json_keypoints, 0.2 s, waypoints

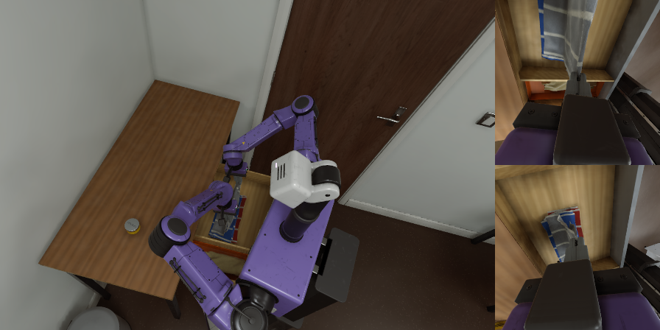R 314 -327 193, -24 -5 -97, -95 -20 24, 3. L 273 -140 194, -24 -5 -97, -95 -20 24, 5. Base. Camera 130 375 1365, 13 -56 -82, -90 -41 14
{"right": {"points": [342.1, -321.3, 309.5, 324.5, -324.5, 190.3, 302.6, -329.2, 195.8]}, "left": {"points": [301.8, -133.5, 310.1, 261.3, -142.4, 196.8, 285.1, -137.5, 190.7]}, "base": [0.0, 0.0, 0.000]}

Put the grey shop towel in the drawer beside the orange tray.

{"right": {"points": [328.9, -323.8, 295.1, 309.4, -328.1, 176.4, 290.3, -331.9, 181.3]}, "left": {"points": [289.4, -136.3, 295.8, 248.5, -144.7, 182.6, 271.4, -139.9, 176.6]}, "base": [0.1, 0.0, 0.000]}
